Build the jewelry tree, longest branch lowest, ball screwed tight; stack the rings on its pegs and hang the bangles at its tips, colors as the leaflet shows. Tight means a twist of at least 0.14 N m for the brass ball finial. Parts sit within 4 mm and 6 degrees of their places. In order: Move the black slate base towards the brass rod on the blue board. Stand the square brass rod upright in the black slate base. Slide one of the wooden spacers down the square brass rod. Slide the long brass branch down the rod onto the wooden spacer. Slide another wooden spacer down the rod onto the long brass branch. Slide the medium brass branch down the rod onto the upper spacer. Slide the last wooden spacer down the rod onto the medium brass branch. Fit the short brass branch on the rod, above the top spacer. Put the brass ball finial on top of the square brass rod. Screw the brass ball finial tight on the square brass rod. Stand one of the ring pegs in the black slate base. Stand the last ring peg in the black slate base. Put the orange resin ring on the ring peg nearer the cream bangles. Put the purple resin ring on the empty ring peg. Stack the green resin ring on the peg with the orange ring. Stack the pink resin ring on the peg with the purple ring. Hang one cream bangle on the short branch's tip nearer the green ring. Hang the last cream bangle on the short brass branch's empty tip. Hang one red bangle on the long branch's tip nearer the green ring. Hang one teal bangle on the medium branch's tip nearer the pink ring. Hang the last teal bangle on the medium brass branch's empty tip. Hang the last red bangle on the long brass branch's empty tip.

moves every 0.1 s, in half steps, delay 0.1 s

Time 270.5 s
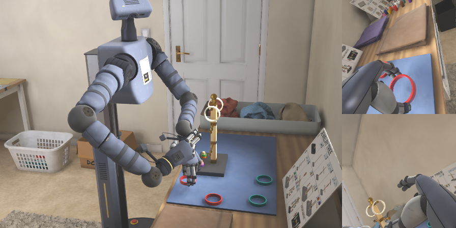C520 R507647575523498597584450479086t515496624i524598625m506597626r490540566l478540559e419612542 L508708604497600497472502596063t515490625i524413625m506413625r490459557l478459552e515656709

L497488583483474522500t503455487r499498499e485522606
L498492582485474524500
L498494579485474524500
L498494579483474522500
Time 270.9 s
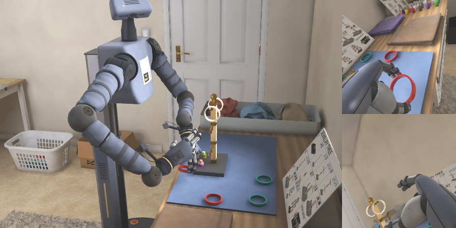C520 R507647575523499597584450479086t515496624i524598625m506597626r490540566l478540559e419612542 L507704624480596480451508587063t515490625i524413625m506413625r490457556l478459551e512661732

L497494580484474521500
L497494580484474521500
L496496578483474522500
L498496576483474522500
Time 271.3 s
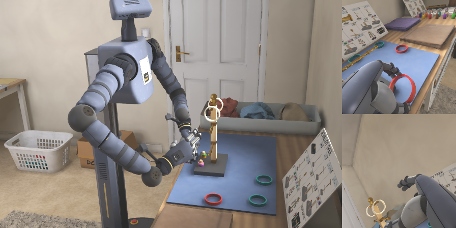C520 R507646575523499597584450479086t515496624i524598625m506597626r490540566l478540559e419612542 L506701641471588463433509574063t515490625i524413625m506413625r490457556l478459551e502662755

L500494576483474522500
L503494575483474522500e460464583
L506496575483476522500e464458578
L509496574482476524500e460454573
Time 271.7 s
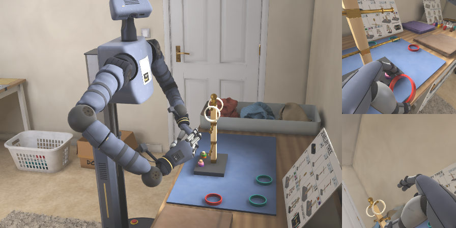C520 R507647575523499597584450479086t515496624i524598625m506597626r490540566l478540559e419612542 L506699657466577446419505558063t515490625i524413625m506413625r490457556l478459551e491657774

L512496574480476523500e462452567
L518496572480478523500
L524496568480478523500
L532496567479478521500
